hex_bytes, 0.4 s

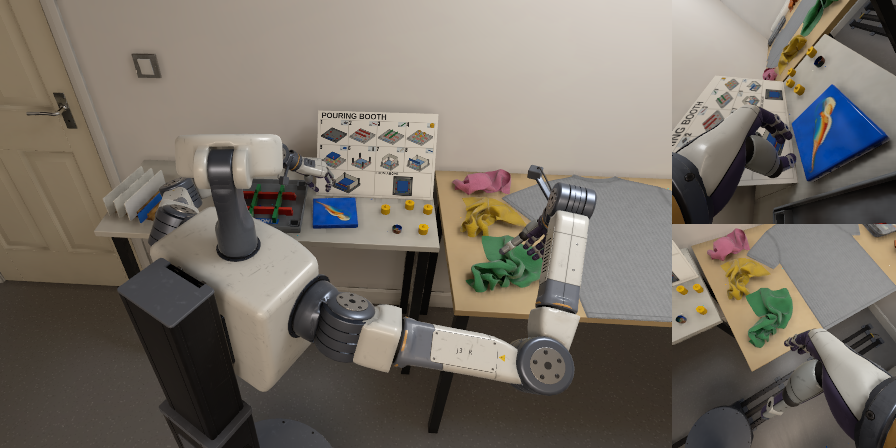R 421 771 815, -53 84 9, 75 42 52, 96, tips 15 -12 123, 21 106 124, 4 106 125, -13 107 122, -28 104 102. L -54 960 1323, 19 94 26, -98 21 -2, 22, tips 15 -28 124, 24 -64 125, 7 -65 125, -10 -40 66, -21 -39 60. Base. Camera 1846, 0 65 76, 100 1 0

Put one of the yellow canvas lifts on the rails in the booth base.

800800800800800800000800800800800800800800800800800800800800800800800800800800800800C5A800800800800800800800800800800800800800800800B172CF8A6
